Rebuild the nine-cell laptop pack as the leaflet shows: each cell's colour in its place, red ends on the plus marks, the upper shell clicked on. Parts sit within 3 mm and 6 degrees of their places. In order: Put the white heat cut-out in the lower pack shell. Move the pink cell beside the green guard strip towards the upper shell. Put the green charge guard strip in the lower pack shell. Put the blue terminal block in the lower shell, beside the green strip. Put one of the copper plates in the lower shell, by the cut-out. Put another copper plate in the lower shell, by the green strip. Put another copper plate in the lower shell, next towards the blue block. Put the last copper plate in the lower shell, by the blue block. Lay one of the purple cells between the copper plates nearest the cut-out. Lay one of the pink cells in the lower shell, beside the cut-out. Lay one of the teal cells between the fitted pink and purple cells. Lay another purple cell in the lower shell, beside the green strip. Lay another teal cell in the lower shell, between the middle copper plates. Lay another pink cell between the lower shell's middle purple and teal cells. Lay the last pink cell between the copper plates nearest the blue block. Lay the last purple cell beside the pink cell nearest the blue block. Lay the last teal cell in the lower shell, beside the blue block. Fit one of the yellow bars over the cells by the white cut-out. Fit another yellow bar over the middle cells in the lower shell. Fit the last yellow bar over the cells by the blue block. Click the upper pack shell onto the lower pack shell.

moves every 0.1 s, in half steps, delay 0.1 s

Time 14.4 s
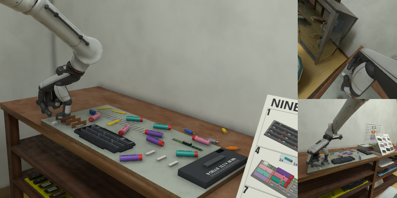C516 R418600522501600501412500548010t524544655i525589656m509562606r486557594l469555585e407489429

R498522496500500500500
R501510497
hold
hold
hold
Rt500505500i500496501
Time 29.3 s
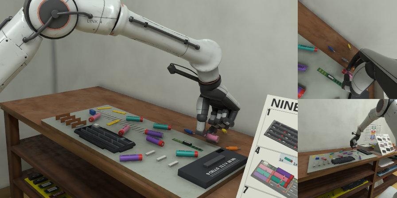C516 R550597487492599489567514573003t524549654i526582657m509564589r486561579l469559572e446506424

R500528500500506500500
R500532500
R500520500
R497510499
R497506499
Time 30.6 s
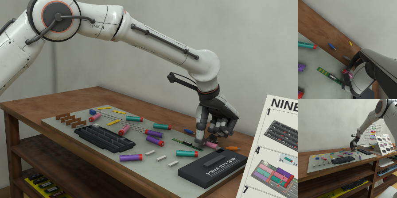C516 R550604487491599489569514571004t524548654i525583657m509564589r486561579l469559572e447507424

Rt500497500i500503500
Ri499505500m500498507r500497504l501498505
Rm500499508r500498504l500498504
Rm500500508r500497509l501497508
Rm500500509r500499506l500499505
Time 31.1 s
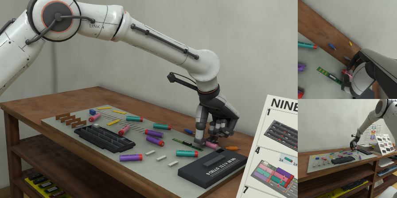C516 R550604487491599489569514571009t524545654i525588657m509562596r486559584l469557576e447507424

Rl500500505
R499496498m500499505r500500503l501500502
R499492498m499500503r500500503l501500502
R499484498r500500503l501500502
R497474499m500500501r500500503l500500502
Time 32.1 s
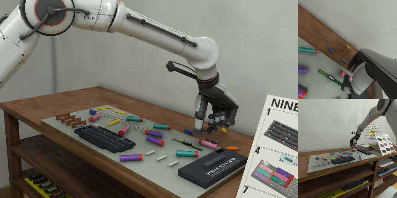C516 R548595487492599491569512571009t524545654i525589657m509561605r486557594l469555585e444504423

R436490500513502489500
R445494498511502490500
R463498498507502492500
R481500498
hold
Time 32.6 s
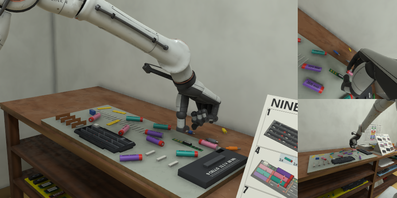C516 R536593487502600500571499570009t524545654i525589657m509561605r486557594l470555585e430493417

R497498499
hold
R499500498
R499518498
R499536498501498502500
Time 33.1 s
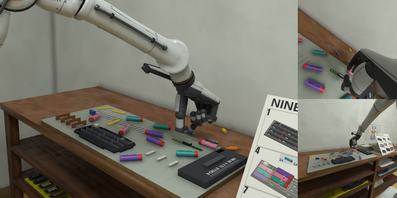C516 R536593487501600500571499570009t524545654i525589657m509561605r486557594l470555585e429493417

R497542499
R499534498
R497528499
R499520498
R499508498
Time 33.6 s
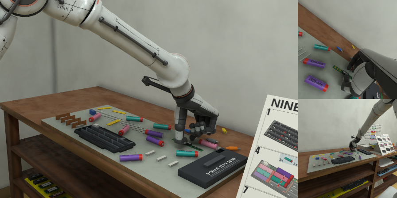C516 R536604487500600500570500571009t524545654i525589657m509561605r486557594l470555585e433495419

hold
R497498499
hold
Rt500502501i500497500
Rt500505500i501495500
Ri501495500
Rt500504500i501494500
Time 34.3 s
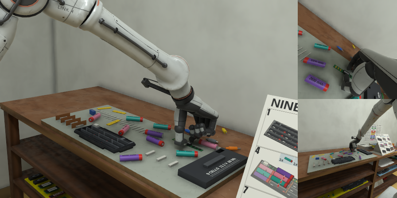C516 R536604487500600500570500571006t524547655i525587657m509561605r486557594l470555585e433495419

Ri500495500
Rt500502500i500494500
Rt500503500i500494500
Rt500504500i501494500
Rt500499500i500499499
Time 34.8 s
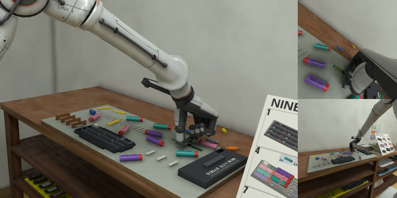C516 R536604487500600500570500571000t524551655i526579657m509561605r486557594l470555585e433495419

Rt501502498i501497497m500500499r500500499l500500499
Rt501504497i501495496m500500496r500500496l500500496
Rt501506497m500500495l501501496
Rm500500495r500500496l501501496
R499494498m500500495r500500496l501501496
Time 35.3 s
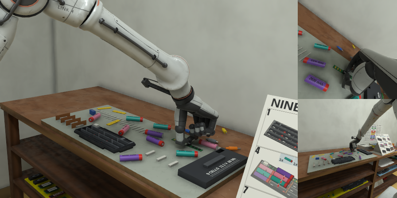C516 R536604487500600500570500571000t525551655i526577657m509562601r486557590l470556581e433495419

R499488498m500500496r500500496
R500478500i501495498m500500496r500501496l500501497
R498472501m500500496r500501496l500501497
R497462499
R497460499500502500500m500500496r499501496l500501497
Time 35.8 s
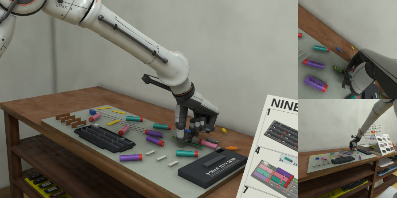C516 R536601488500600500570499571000t524551655i526577657m509562595r486558584l470557576e432494418

R494466501500510500500
R486478503500518500500m500501497r499502498l500501498
R479480503500526500500
R475482503498532501500m500502498r500502499l500501499
R471486505498534501500
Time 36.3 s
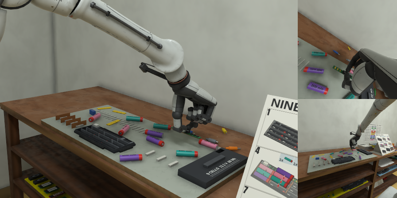C516 R533593488500600501579499562000t524551655i526577657m509563590r486559580l469559573e426491417

R471492505498536501500
R471496505497536499500
R470496506497538499500
R466498508498542501500
R463498507498548501500
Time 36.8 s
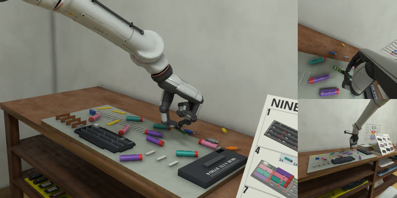C516 R526591490500600501595500531000t524551655i526577657m509564589r486560580l469560572e418489418

R459500507497554499500
R451500508497566499500
R445500511496574502500
R444498512496576502500
R444500512496576502500
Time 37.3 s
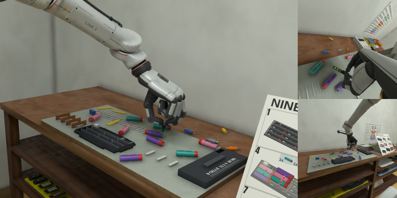C516 R514591492501600502597500476000t524551655i526577657m509564589r486560580l469560572e415489424

R443500510496576502500
R441502511497576504500
R439502512497576504500
R441502511497576504500
R441502511498578505500
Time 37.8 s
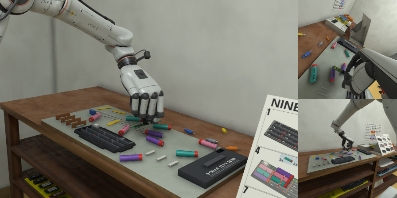C516 R500591495502600502558500418000t524551655i526577657m509564589r486560580l469560572e418496438

R443502510500576504500
R444502512500576504500
R442500513500576504500
R441502511500576504500
R441504511502578504500
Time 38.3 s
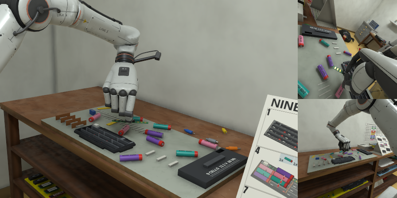C516 R485591499503600501490501401000t524551655i526577657m509564589r486560580l469560572e425505448

R443512510502576504500
R447520510502570504500
R459526507502552504500
R473524504502534504500
R487514500
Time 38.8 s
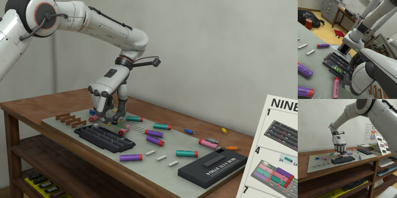C516 R471595501504600499432502426000t524551655i526577657m509564589r486560580l469560572e428508449

R495504498502504504500
hold
hold
hold
hold
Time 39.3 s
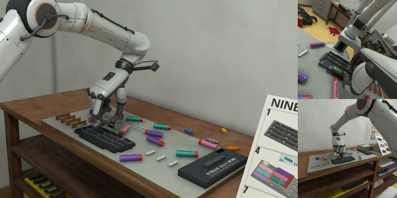C516 R469597502502600499427501431000t524551655i526577657m509564589r486560580l469560572e429508449

R501500497
hold
hold
hold
R494510496496498495500
R489520496491496491500
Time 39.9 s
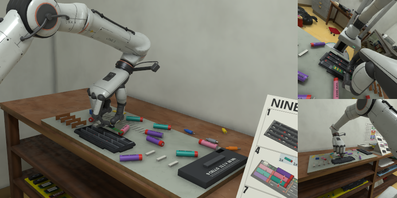C516 R470597502502600499427501431000t524551655i526577657m509564589r486560580l469560572e429508449

R492520497492496493500
R497512499
R499510498
R499508498
R501504497
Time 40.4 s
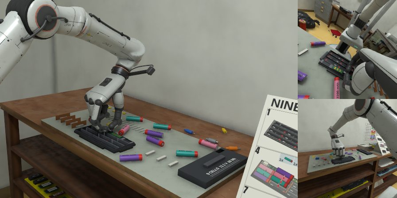C516 R468602501506600495429501430000t524551655i526577657m509564589r486560580l469560572e428509451

R505502497
R508502498
R508502498
R506500499
Rt502507497i500496498r500501499
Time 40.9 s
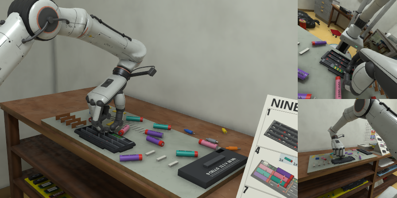C516 R470602501506600495429501430000t524551655i526578657m509564589r486560580l469560572e428510451

R499498498
R496498497
hold
hold
hold
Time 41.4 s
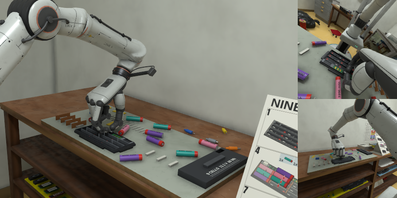C516 R469602501506600495429501430000t525552655i526578657m509564589r486561579l469560572e428510451

Rt501503499i501497499
Rt500499500i500499500
Ri500501500
Rt500498500i500502500
Rt500497500i500504500
Rt500493500i499509499m500498507r500498506l501497504
Ri499509499m500497510r500498505l501496506
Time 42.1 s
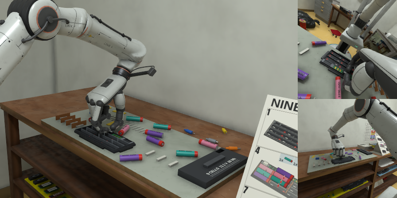C516 R469602501506600495429501430002t525549655i526581657m509564589r486561579l469560572e428510451

Rm499499512r500497510l500499506
Rt500499500m499500509r500499506l500499503
Rm500501506r499500505l501500502
R499498498r500500503l501500502
R499496498m500500502r500500503l501500502
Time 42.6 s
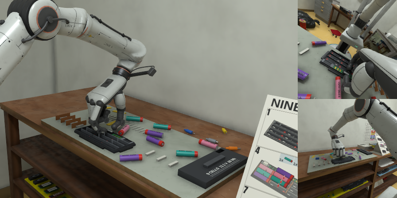C516 R469602501506600495429501430011t524544655i525589657m509562604r486558590l469556579e428510451

R499490498l500500502
R499480498r500499502l500500502
R499470498l500500503
R500460500
R499462503500492500500
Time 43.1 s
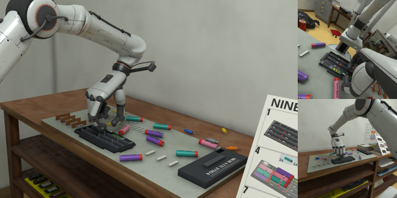C516 R469598501506600495429501430010t524544655i525589657m509562605r486557594l469556583e428509450

R495478512500478500500l501499501
R489490523500458500500
R483496533498440501500
R481496538498430501500
R482496540501428502500
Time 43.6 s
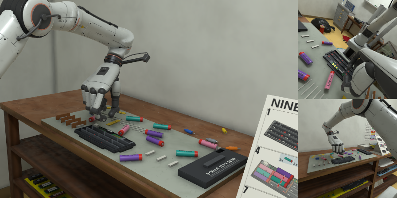C516 R467593508506600497458500409010t525544655i525589657m509562605r486557594l470555585e423509453

R482496540501426502500
R482496540501426502500
R482498540500426500500
R482496540500426500500
R480496541501428502500
